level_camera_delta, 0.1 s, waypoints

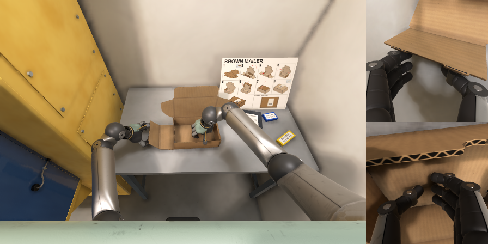R 95 771 480, -10 97 23, -99 -9 -6, 12, tips 0 -15 144, 23 15 144, 0 15 147, -23 15 147. L -194 752 456, 32 84 45, 30 36 -88, 49, tips 0 34 145, 23 -33 147, 0 -33 147, -23 -33 146. Base. Head 0 54. Camera 1644, 0 81 58, 100 0 0

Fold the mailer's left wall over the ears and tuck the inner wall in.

R507515498501500497503t500497501i500496505m500500500r500500500 L509486503501499500501t500500500i500500500m500500500r500500500 B500500500 E495501
